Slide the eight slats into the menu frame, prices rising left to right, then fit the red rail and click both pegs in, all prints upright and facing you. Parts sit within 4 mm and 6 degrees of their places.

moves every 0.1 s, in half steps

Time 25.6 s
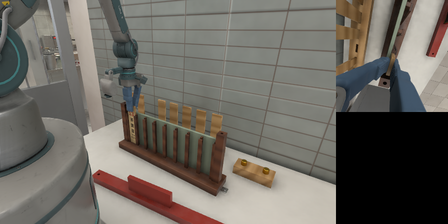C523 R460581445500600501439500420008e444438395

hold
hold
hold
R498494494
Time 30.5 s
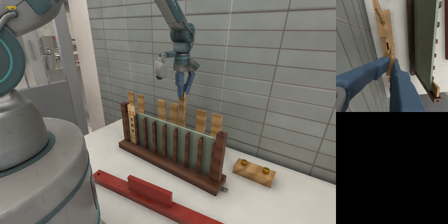C523 R514566452500600500408501460008e470447390

R458454485499576502500
R459454485500578500500
R459454483500578500500
R459454484500578502500
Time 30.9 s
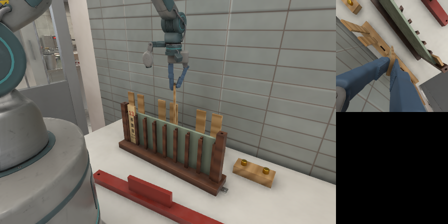C523 R505557449501600500401501515008e463438386

R458454484500578502500
R459454485500578502500
R458454486500576500500
R459454484500576500500
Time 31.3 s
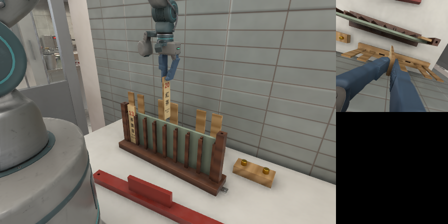C523 R497548447500600501425500566008e457430381

R458454484500578500500
R459454485500578500500
R459454485500578500500
R459454483500578500500
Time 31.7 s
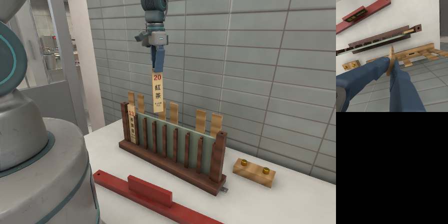C523 R488539444501600501473499596008e450424375

R459454485500578500500
R457458483500578502500
R455462483500576500500
R454472482500576500500
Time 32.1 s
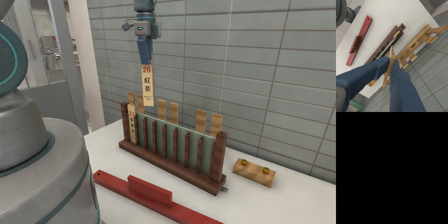C523 R479531441501600501529499596008e444418369

R455492484500570500500
R458514484500558500500
R474524489500536500500
R489520495
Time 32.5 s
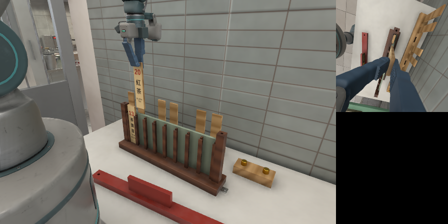C523 R472534439501600500560499580008e440416367

R498514497501504502500
R499506496
hold
hold
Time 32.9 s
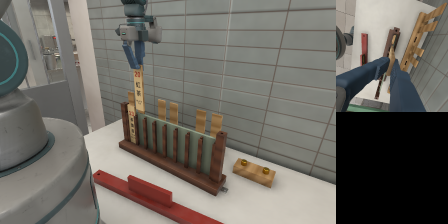C523 R472536439501600501561499579008e441417368

R499498498
hold
R500500497
R499504496
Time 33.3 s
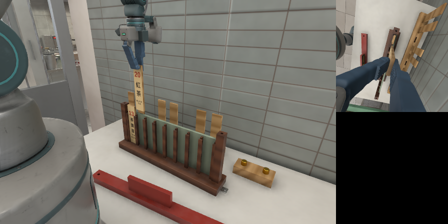C523 R472537439501600501561499579008e441417368

R498512494
R498520494
R498526494
R499530496
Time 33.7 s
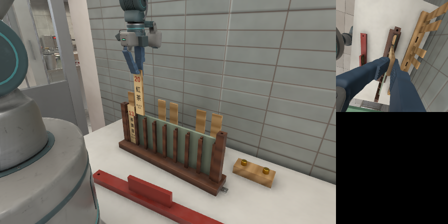C523 R472541438501600501561499579008e442418370

R500534497
R499548496
R499562496
R499578496502498499500
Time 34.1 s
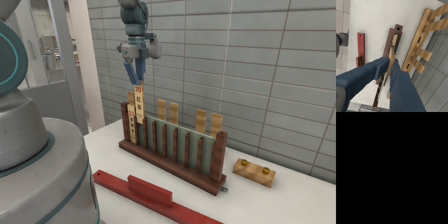C523 R472553438501600501561499579008e444422375

R499586496
R498588497
R498586497
R499580496
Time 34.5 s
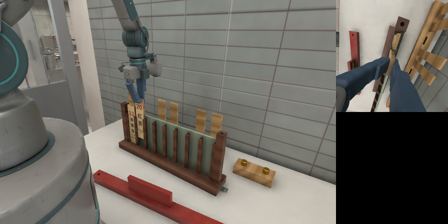C523 R472573438501600501560499580008e448430386

R499568496
R499546496
R499526496
R499510496
